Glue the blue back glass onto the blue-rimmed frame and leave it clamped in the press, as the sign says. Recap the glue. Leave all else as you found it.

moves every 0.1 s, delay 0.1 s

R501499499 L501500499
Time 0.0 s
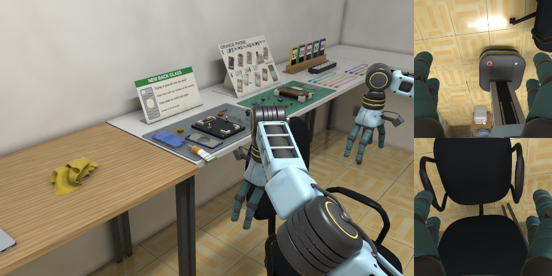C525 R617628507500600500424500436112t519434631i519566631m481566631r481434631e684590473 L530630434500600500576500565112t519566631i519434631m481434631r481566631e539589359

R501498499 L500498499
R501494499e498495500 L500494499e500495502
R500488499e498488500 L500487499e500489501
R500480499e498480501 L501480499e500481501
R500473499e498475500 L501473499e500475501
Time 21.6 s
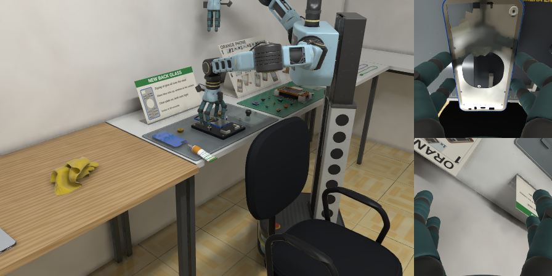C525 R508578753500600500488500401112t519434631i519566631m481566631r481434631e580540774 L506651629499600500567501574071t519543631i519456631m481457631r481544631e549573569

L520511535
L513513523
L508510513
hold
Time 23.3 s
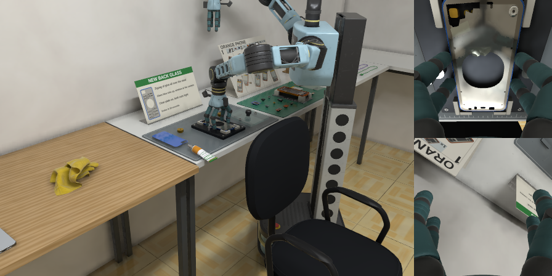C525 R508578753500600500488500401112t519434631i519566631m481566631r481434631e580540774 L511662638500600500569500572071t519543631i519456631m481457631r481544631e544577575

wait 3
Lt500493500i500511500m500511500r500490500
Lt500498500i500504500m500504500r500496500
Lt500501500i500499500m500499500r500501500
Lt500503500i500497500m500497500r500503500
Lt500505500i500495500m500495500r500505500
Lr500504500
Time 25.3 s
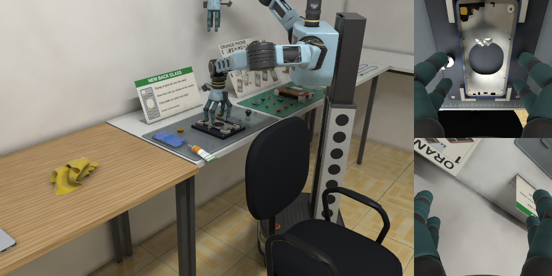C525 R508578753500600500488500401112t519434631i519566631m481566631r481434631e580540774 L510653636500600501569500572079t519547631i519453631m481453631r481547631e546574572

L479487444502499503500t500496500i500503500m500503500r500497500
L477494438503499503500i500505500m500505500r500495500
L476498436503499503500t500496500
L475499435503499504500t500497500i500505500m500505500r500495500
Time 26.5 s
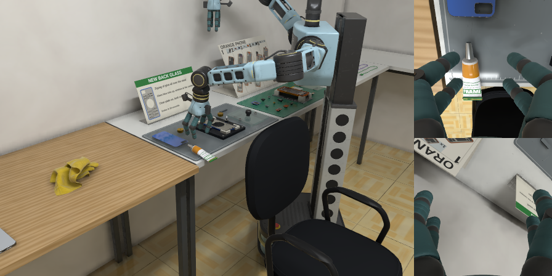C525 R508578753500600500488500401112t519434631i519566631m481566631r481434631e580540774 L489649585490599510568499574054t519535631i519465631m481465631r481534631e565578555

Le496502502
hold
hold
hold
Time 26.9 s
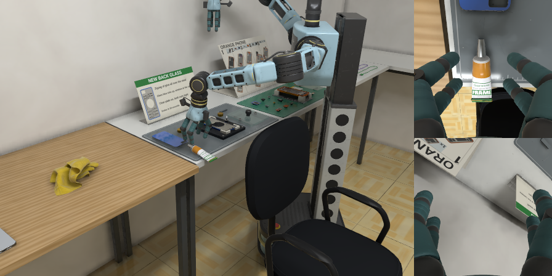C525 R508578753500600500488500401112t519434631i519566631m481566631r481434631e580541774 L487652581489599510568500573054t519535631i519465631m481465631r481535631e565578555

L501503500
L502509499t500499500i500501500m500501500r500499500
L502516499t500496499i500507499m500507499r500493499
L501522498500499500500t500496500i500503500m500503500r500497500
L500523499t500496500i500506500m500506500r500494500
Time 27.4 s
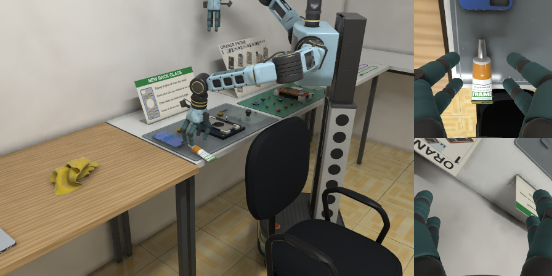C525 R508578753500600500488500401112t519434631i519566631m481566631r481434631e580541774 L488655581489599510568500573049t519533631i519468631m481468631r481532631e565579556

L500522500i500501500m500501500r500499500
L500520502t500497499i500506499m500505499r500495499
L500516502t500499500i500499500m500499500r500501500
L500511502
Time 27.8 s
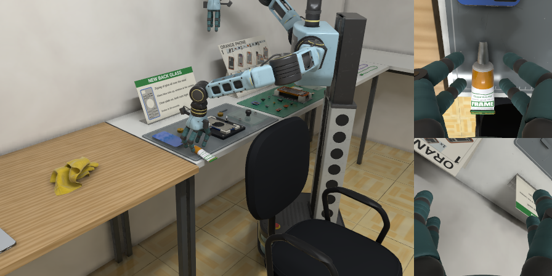C525 R508578753500600500488500401112t519434631i519566631m481566631r481434631e580541774 L487662581489599510567500574041t519529630i519472631m481472631r481528631e563581557

Lt500501501
hold
Lt500495500i500505500m500505500r500495500
Lt500495500i500505500m500505500r500495500
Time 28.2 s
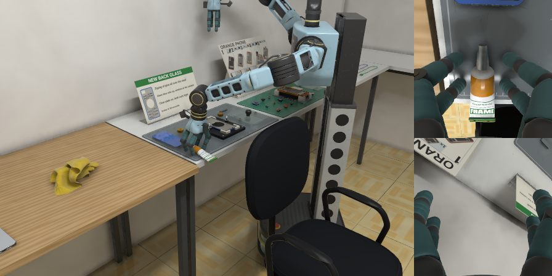C525 R508578753500600500488500401112t519434631i519566631m481566631r481434631e580541774 L487664581489599510567500574044t519530631i519470631m481470631r481530631e562581557

Lt500495500i500505500
Lt500495500i500505500m500505500r500495500
Lt500495500i500505500m500505500r500495500
Lt500495500i500505500
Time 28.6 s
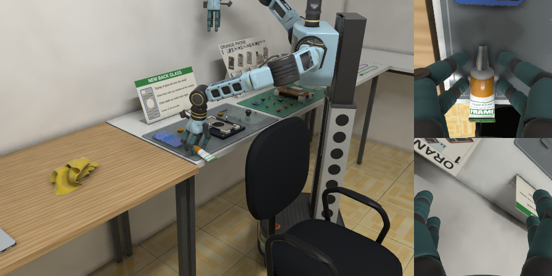C525 R508578753500600500488500401112t519434631i519566631m481566631r481434631e580541774 L487664581489599510567500574033t519524631i519475631m481475631r481525631e562581557

Lt500495500i500505500m500499500r500495500
Lt500495500i500505500m500499500r500501500
L501499500t500495500i500505500r500501500
Lt500495500i500505500
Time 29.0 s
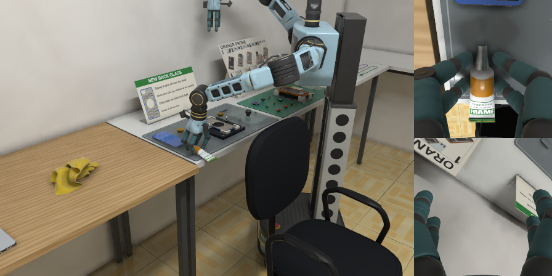C525 R508578753500600500488500401112t519434631i519566631m481566631r481434631e580541774 L487664581489599510567500574019t519517631i519482631m481476631r481522631e562581557

L501499500t500495500i500505500
Lt500497500i500502500
Lt500497498i500506497m500507498r500493498
Lt500493496i500512495m500513496r500487496
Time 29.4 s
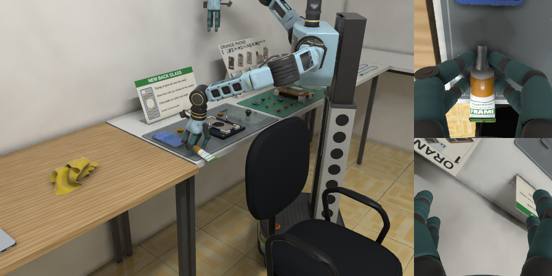C525 R508578753500600500488500401112t519434631i519566631m481566631r481434631e580541774 L487664581489599510567500574013t519513632i519484632m481476631r481523631e562581557

Lt500490495i500517492m500517494r500483494
Li500516493m500515495
Lr500485495
Li500515494
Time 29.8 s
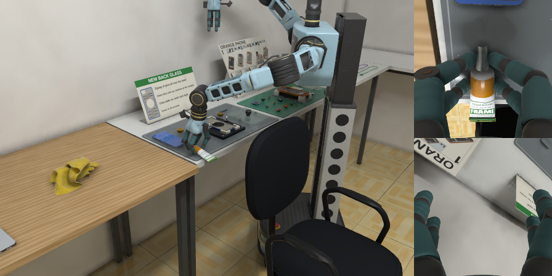C525 R508578753500600500488500401112t519434631i519566631m481566631r481434631e580541774 L487664581489599510567500574011t519513630i519486630m481478630r481521630e562581557

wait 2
R502504497498499500500t500502501i500496501m500496501r500504501 L501493500
R504508493495497499500t500507502i500489503m500489503r500511503 L501485501
R505513488493495499500t500504501i500495502m500495502r500505502 L501471501
R506517486491494499500t500511503i500483504m500483504r500517504 L502461504500499500500
R506519484490494499500t500501499i500501498m500501498r500499498 L504457511502497499500
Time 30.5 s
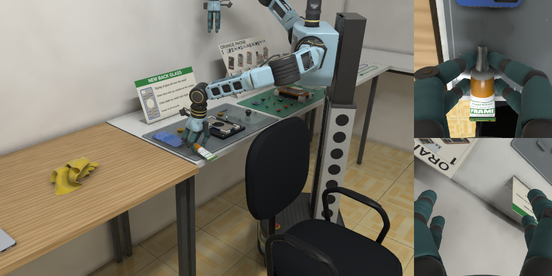C525 R509580751501600496490496401104t519439633i519559633m481559633r481441633e580542775 L487661581489599510567500574011t519512630i519486630m481478630r481521630e563581557

R507519483489493499500t500500498 L506460521504494498500
R507519482489493498500i500506496m500506496r500494496 L508470534507491497500
R507520482489493498500t500501499i500500498m500500498r500500498 L510479545509488497500e498492502
R506520482488493498500t500504499i500497499m500497499r500503499 L513487554511486496500
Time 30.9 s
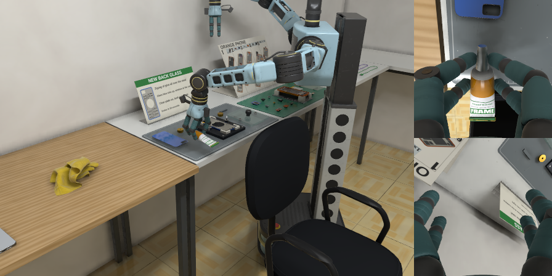C525 R510585745503599486497486401101t519441632i519558632m481558632r481442632e580545778 L488649586489599513564497577011t519512630i519486630m481478630r481521630e565578555

R506520482488493499500t500504500i500495500m500495500r500505500 L513490558512485496500
R507519483488493499500t500504500i500495500m500495500r500505500e498510506 L515492559513484495500
R507520483489493499500t500505500i500495500m500495500r500505500 L514492560513484495500
R507520482489493498500i500495500m500495500r500505500 L515493560513483495500
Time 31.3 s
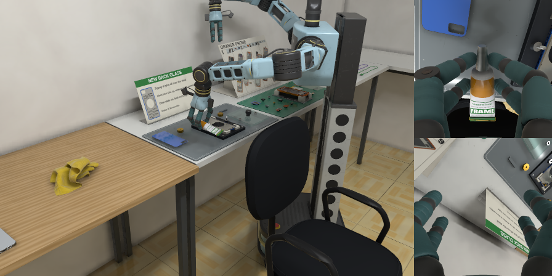C525 R512592739506597475504474403093t519445631i519554631m481554631r481446631e579549781 L492646603491597522551485585011t519512630i519486630m481478630r481521630e564577556

R506520482489494498500t500505500i500495500m500495500r500505500 L515493560513483495500
R506520482489493498500t500505500i500495500m500495500r500505500 L515493560514483495500
R506520482489494499500t500505500i500495500m500495500r500505500 L515493560514484496500e489496508
R507519482489493499500t500505500i500495500m500495500r500505500 L515493560514484496500
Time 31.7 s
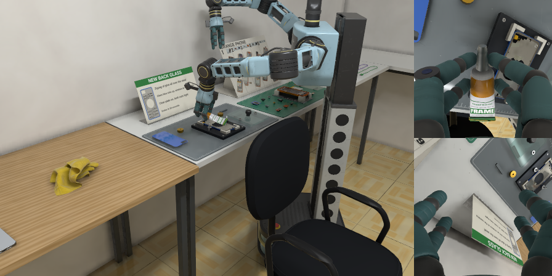C525 R513598734510593464510464407081t519452631i519549631m481549631r481452631e579552782 L496643621491594533534472590011t519512630i519486630m481478630r481521630e561577558

R507519482489493499500t500505500i500495500m500495500r500505500 L515493560513484496500
R507520482489493498500t500505500i500495500m500495500r500505500 L515493560513484495500
R506520482489493498500t500505500i500495500m500495500r500505500 L515493560513484496500
R506520482489493498500t500505500i500495500m500495500r500505500 L515493560514483496500
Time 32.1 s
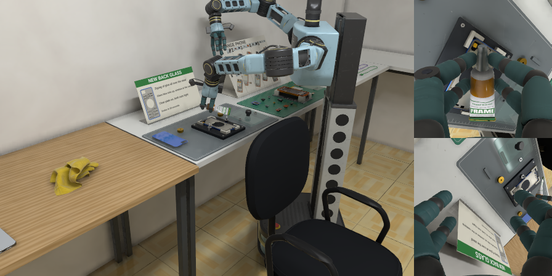C525 R515604728514588455516453413069t519458631i519543631m481543631r481457631e577556784 L500641640488589544517458589011t519512630i519486630m481478630r481521630e558575561

R506520481488493499500t500505500i500495500m500495500r500505500 L515493560514483496500e481494518
R507520481489494499500t500505500i500495500m500495500r500505500 L515493560514483496500
R507520481489494499500t500505500i500495500m500495500r500505500 L515493560514484495500
R507520481489494498500t500504500i500495500m500495500r500505500 L515493561514484496500
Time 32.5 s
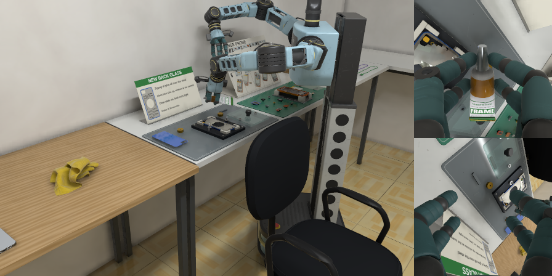C525 R517611721520581445522442422056t519465631i519537631m481537631r481463631e575562784 L505639660483582554497445583011t519512630i519486630m481478630r481521630e551573567

R507521481489494499500t500503500i500495500m500495500r500505500e490523500 L515493560513484496500
R507522480490494499500t500512498i500482497m500482497r500518497e491524500 L515494559513484496500
R508523479491495499500t500503500i500496500m500496500r500504500 L515494556513485496500
R509525477493496499500t500509499i500488498m500488498r500512498 L513494547511488497500
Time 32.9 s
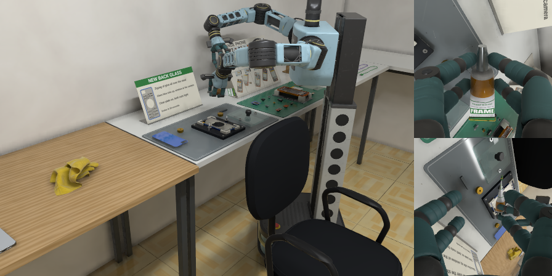C525 R518617715525575438526433430037t519473630i519526630m481526630r481474630e572569784 L509637678477576561481435574011t519512630i519486630m481478630r481521630e543572577

R511526475495497499500t500497501i500504501m500504501r500496501 L510495535509491498500
R510524476497498500500 L506496521
R509520480r500494501
R507513487
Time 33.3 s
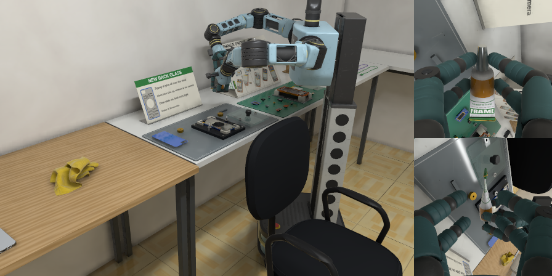C525 R521625708528571435528430435039t519472631i519527631m481527631r481473631e570573783 L511636689472571564472430566011t519512630i519486630m481478630r481521630e540574582

R504506493
hold
hold
hold
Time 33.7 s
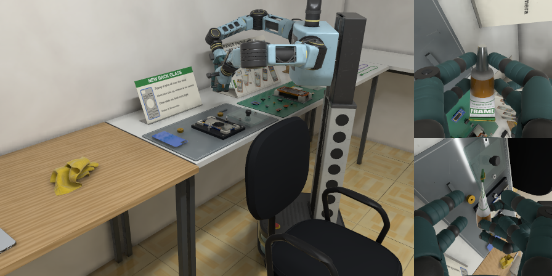C525 R522627706528571435528429435041t519471631i519528631m481528631r481471631e569573783 L511636689472571565472429565011t519512630i519486630m481478630r481521630e540575582

hold
hold
R502499499 L501500499
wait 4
R503504496499498501500t500501500r500501500
R504510492499497502500i500499500m500499500 Lt500492497i500516493
R507518486498495504500t500505499i500493499m500493499r500507499e492506494
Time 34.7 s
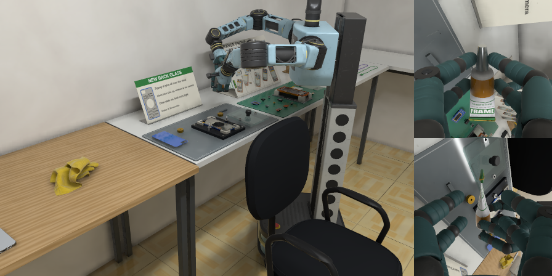C525 R522627705528571435528429435041t519471631i519528631m481528631r481471631e569573783 L511636689472571565472429565011t519512630i519486630m481478630r481521630e540575582

R508524482497493506500t500503500i500497500m500497500r500503500e491508493
R508524481497493506500t500505499i500493499m500493499r500507499
R507521484497494505500t500500501i500501500m500501500r500499500
R505513489t500499500
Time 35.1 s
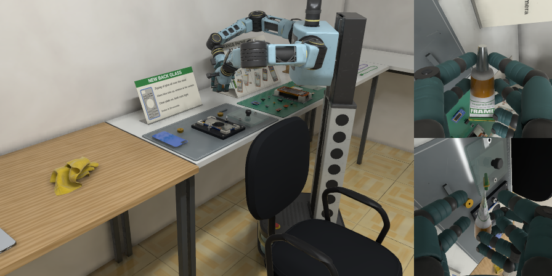C525 R524633701528570435535429439033t519475631i519524631m481524631r481476631e567575782 L511636689472571565472429565011t519513630i519486630m481478630r481521630e540575582

R503507494499498502500
hold
Rt500505500i500496500m500496500r500504500
R501500500t500505500
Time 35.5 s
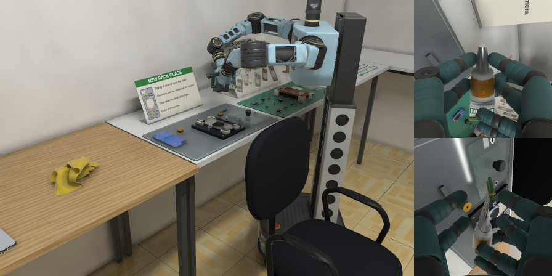C525 R525637698529570435539429441035t519474631i519525631m481525631r481475631e566577781 L511636689472571565472429565011t519513630i519486630m481478630r481521630e540575582

hold
Rt500505500i500496500m500496500r500504500
Ri500496500m500496500
Rt500504500r500504500
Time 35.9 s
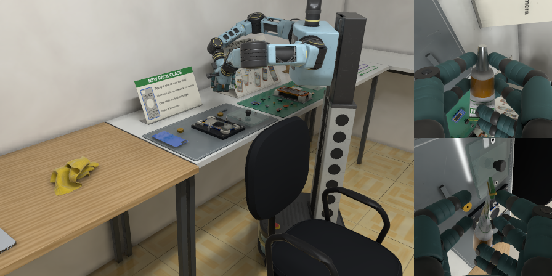C525 R525637698529570435539429441023t519481631i519520631m481520631r481480630e566577781 L511636689472571565472429565011t519513630i519486630m481478630r481521630e540575582

Rt500505500i500496500m500496500
Rr500504500
Rt500505500i500496500m500496500
Rt500505500m500501500r500503500
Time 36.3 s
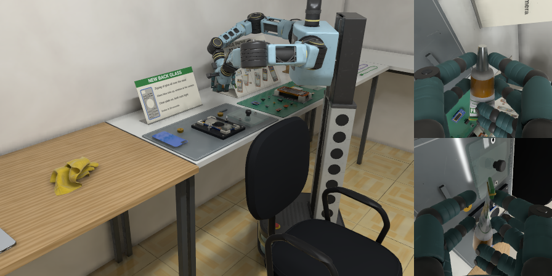C525 R525637698529570435539429441015t519486631i519517630m481517631r481483630e566577781 L511636689472571565472429565010t519513630i519486630m481478630r481521630e540575582

Rt500505500i500496500r500503500
Rt500505500m500502500r500503500
Rt500505500i500499500r500504500
Rt500501500m500499500r500501500
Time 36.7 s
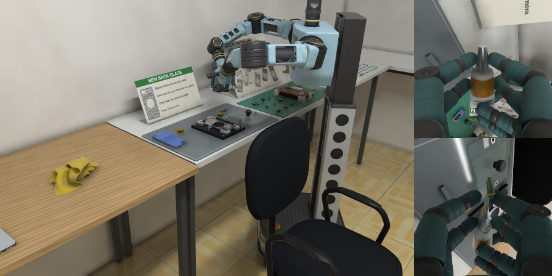C525 R525637698529570435539429441005t519493631i519513631m481518631r481486631e566577781 L511636689472571565472429565010t519513630i519486630m481478630r481521630e540575582

Rt500503498i500493498m500493498r500506498
Rt500507496i500485494m500485495r500513494
Rt500512493i500479489m500479490r500521489
Rm500480491
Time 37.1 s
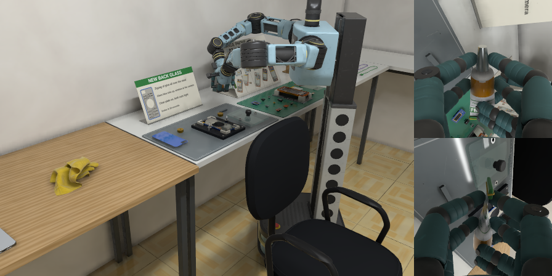C525 R525637698529570435539429441000t519496629i519510630m481514630r481488630e566577781 L511636689472571565472429565010t519512630i519486630m481478630r481521631e540575582

Rt500509495i500482491m500482492
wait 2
Rt500513492i500476486m500477488r500526486 Lt500496499i500508497m500507498r500492498
Rt500514491i500475485m500475486r500527484 Lt500499500i500499500m500499500r500501500
Ri500474485m500476487 Lt500502500i500498500m500498500r500502500
Rt500514492r500527484 Lt500504500i500496500m500496500r500504500
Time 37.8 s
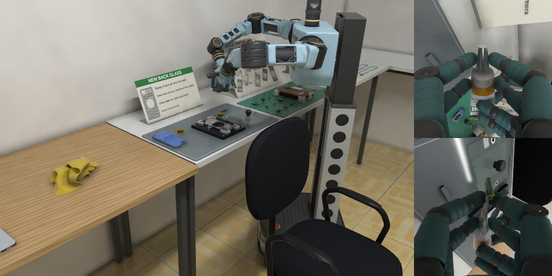C525 R525637698529570435539429441000t519497628i519510629m481512629r481488630e566577781 L511636689472571565472429565012t519513631i519486630m481478630r481522631e540575582

Lt500512500i500491500m500492500r500508500
Li500491500m500493500
Lm500498500r500502500
Li500496500m500503500r500498500
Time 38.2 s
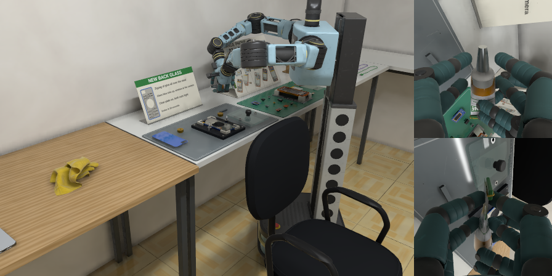C525 R525637698529570435539429441000t519497628i519510629m481512629r481489630e566577781 L511636689472571565472429565029t519523631i519478630m481471630r481528631e540575582

L502497497
L503493493i500499501
L504486486500499499500t500499500i500502500r500498500e509489488
L506479479500500498500t500495499i500508499m500506499r500493498
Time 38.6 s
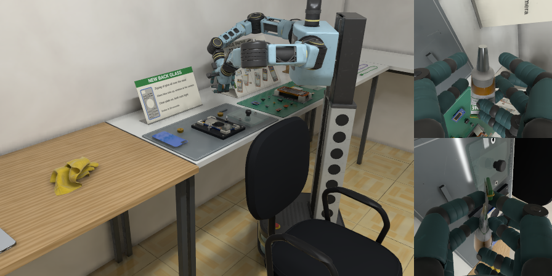C525 R525637698529570435539429441000t519497628i519510629m481512629r481489630e566577781 L511636689472571565472429565035t519525631i519474630m481474630r481527631e540574581

L508481481500499493500t500498500i500503500m500503500r500496500
L511489492500499487500t500492498i500513497m500513497r500486497
R503500501502499500500 L514501505499498480500t500501501i500499501m500499501r500501501
R506502506504498499500 L516509516497497475500t500495499i500509498m500508498r500492498
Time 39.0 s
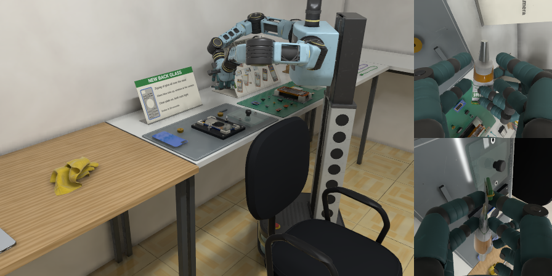C525 R525637698529570435539429441000t519497628i519510629m481512629r481489630e566577781 L513631683475572565468431565025t519521630i519480630m481479630r481520630e544571576

R512505512507495497500 L518514521496497473500t500499502i500499502m500500502r500500502
R520508520511491495500 L519516523495497472500t500497500i500506499m500506499r500494499
R526510525515488493500e498491497 L517513520495497476500t500490496i500516494m500516494r500484494
R530512529518487492500e497488495 L512508513t500497499i500504499m500504499r500496499
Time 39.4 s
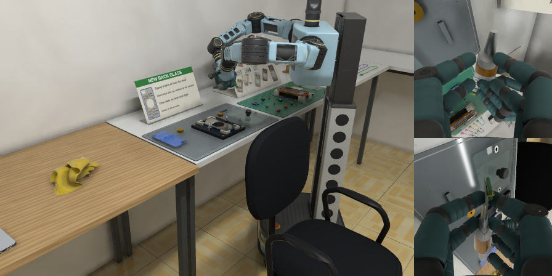C525 R528638701533573440540432439000t519497628i519510629m481512629r481489630e566577781 L518634689494579561449445566018t519518631i519485630m481483630r481516630e540572583

R532512530519486492500 Lt500502501i500493502m500495502r500506502
R532513531520486491500 Lt500505503
R531514529519486492500 L505503504499499495500t500502501i500497502m500497502r500502502
R529516528518486492500 L509508510498498488500t500496499i500509498m500508498r500492498
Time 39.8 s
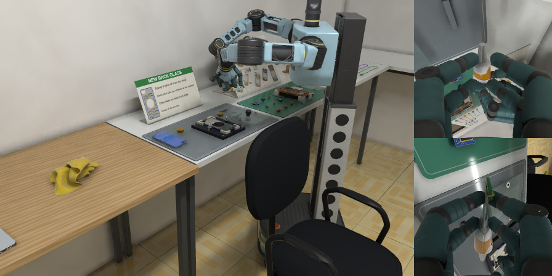C525 R537642710546579459543440433000t519497628i519510629m481512629r481489630e566573780 L521636692504581559441454566015t519517630i519486630m481485630r481514630e537573587

R524520523515488493500 L514513517496497480500t500496501i500503501m500503501r500497501
R518524517511491495500e491503491 L517516521495497475500t500497501
R512526510507495497500 L519517523495497473500t500497501i500500502m500501502r500499502
R507524505 L520517522495496472500t500497499i500504499m500503499r500497499
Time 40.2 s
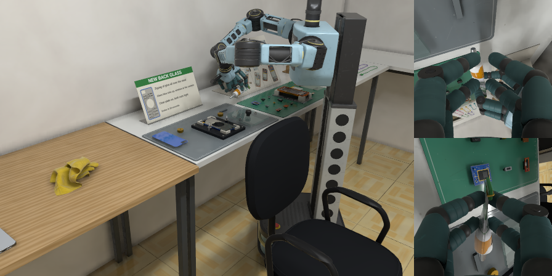C525 R545648718556580479548448429000t519497628i519510629m481512629r481489630e564573778 L525640696515581556433467566009t519513631i519489631m481488630r481512631e535577593

R504519502 L520518522495496474500t500492497i500513495m500512495r500487495
L520518521495497476500t500495500i500505500m500505500r500495500
R501505500 L518518519496498482500i500502501
Rt500513493m500475486r500527484 L516517516498498488500t500497501i500501501r500498501
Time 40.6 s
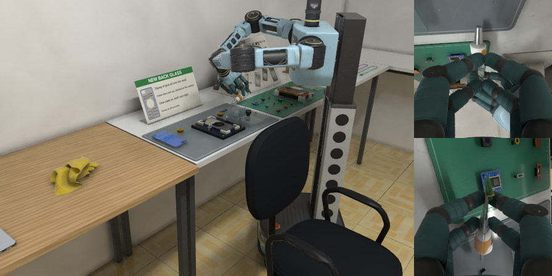C525 R546655720558580483549450429000t519497628i519510629m481512629r481489630e563575777 L531645702536577552424491565000t519508630i519495630m481493630r481506630e532584602

L511513511t500497498i500504498m500504498r500496498
L507508506t500489495i500517492m500516492r500483492
Lt500494497i500509496m500509496r500491496
L502501500t500497499i500505498m500505498r500495498
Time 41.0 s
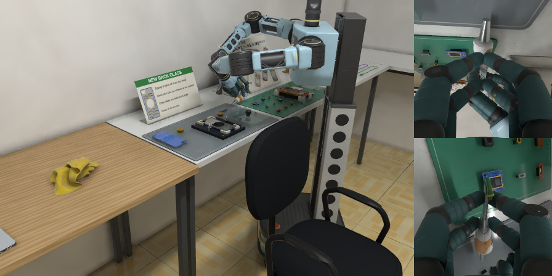C525 R546655720557580483549450429000t519496629i519509629m481512629r481489630e563576777 L535650707543574551423501564000t519506630i519495631m481494630r481505631e532589608

Lt500498499i500504498m500504498r500496498
Lm500504498
hold
R501501499500499500500 L501501499i500504498r500496498
R501505500499499500500 L501505499
R501508500499498500500 L501510499
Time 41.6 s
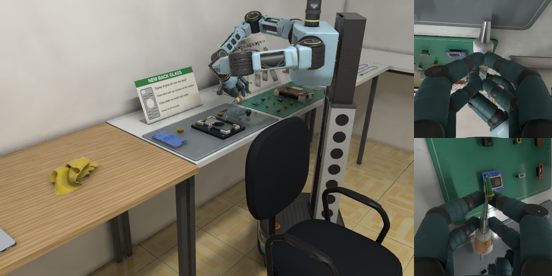C525 R546656720558580483549450429000t519496629i519509629m481512629r481489630e563576777 L535650707543574552423500564000t519507631i519494631m481493631r481506631e532589608

R501511501498498501500 L501513499t500498499
R501509501 L501515499
R501506500 L501515499
L501514499m500504498r500496498
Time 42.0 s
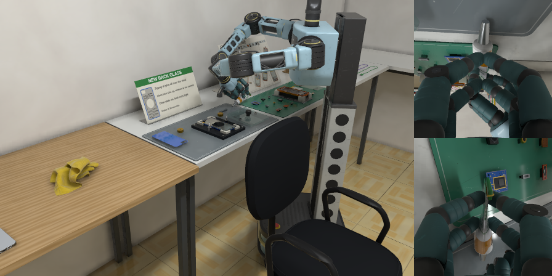C525 R546658720558580483550449430000t519496629i519509629m481512629r481489630e562577777 L535654707543574552423501564000t519507631i519494631m481493631r481506631e532591608

L501514500
L501513500
L501513499
L501512499i500503498
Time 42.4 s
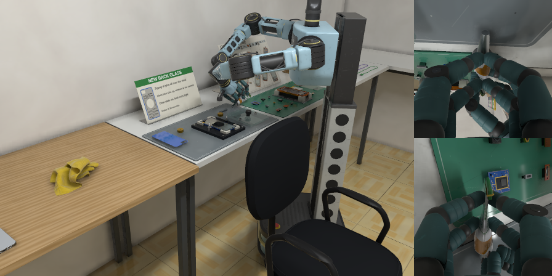C525 R546659720557580483551449431000t519496629i519509629m481512629r481489630e562578777 L535658707543574551423501564000t519507631i519494631m481493630r481506631e532593609

L501512499
L500513499t500495498i500507497m500507497r500493497
hold
Lr500492497
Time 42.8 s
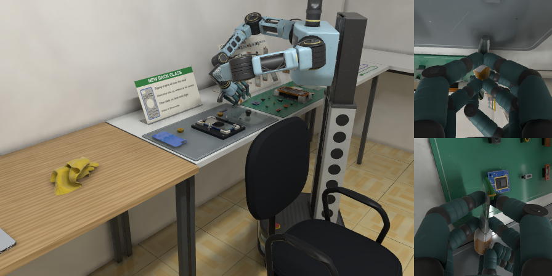C525 R547659720557580483551449430000t519496629i519510630m481512629r481489629e562578777 L535659707543574552423500563000t518507630i519493630m481493630r481506631e532594609

Li500509498m500508497
hold
hold
hold
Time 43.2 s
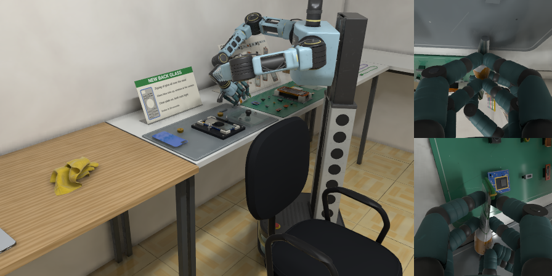C525 R547659720557581483551449430000t519497629i519510630m481512630r481489629e562578777 L535659707543574552423501563000t518507630i519493630m481493631r481505631e532594609

hold
R498498501
hold
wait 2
R499498499505497505500
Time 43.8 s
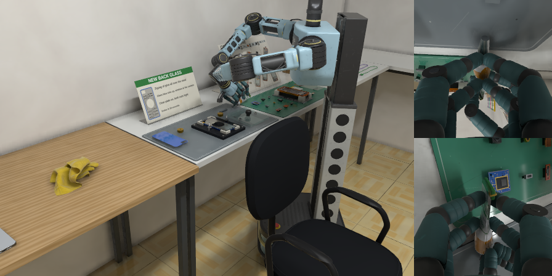C525 R546659720557580483551449430000t519497629i519510630m481513630r481489629e562578776 L535659707543574552423501563000t518507630i519493630m481493631r481505631e532594609

R500497499510494511500
R500497498515492516500e497485494
R501497497517491518500 Le500503503
R501497497517491519500
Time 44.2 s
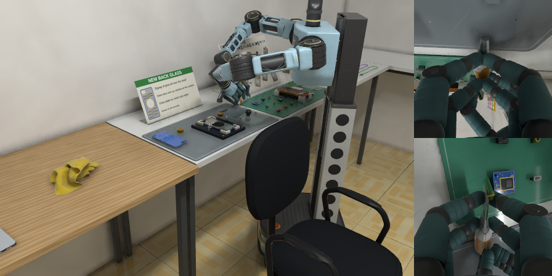C525 R546659720549587494559462429000t519496629i519509630m481513630r481489629e561575775 L535659707543574552423501563000t518506630i519493630m481493631r481505631e532594609

R500497497517491520500
R501497497518491520500
R501497497518491520500
R501498497518491520500
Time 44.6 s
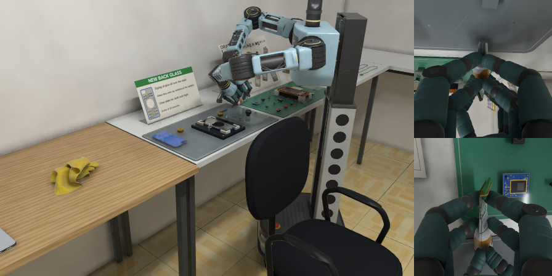C525 R547659720528594518572492431000t519495629i519508629m481511629r481488630e558568770 L534660707542574552423500563000t517506629i519492631m481493631r481505631e532593610

R501498497518490520500
R501499497518490520500
R501499497518491520500
R502499497518491520500
